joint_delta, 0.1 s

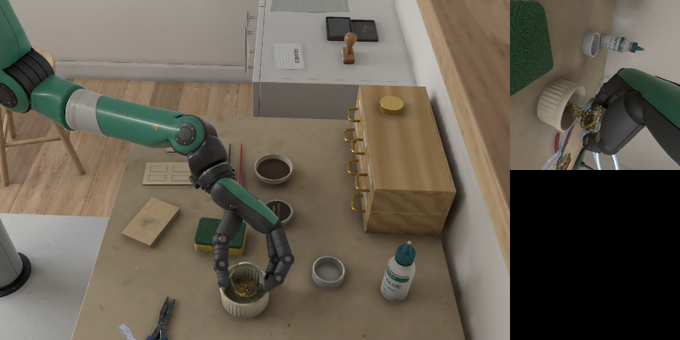R joints 19 4 88 -48 -43 -25, 601 -347 90, -7 -90 -44, 99 -1 -13, 50, tips 22 21 153, 30 89 155, 6 94 155. Camera 640 -874 869, -3 71 -70, 100 5 0

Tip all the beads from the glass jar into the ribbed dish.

R487490489430525521485t502532493i499480494m500489497
